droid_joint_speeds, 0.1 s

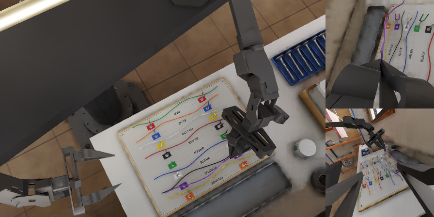R joints 31 15 117 122 41 42, 444 -105 982, 39 89 -25, 92 -40 -2, 66. L joints 25 39 65 23 51 92, 596 158 915, 28 -46 -84, -92 12 -37, 0. Camera 578 -54 1692, -24 18 -95, 63 78 -1

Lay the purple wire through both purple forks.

[0.00, 0.00, 0.00, 0.00, 0.00, 0.00, 0.00, 0.00, 0.06, 0.04, 0.00, -0.06, -0.08, 1.00]
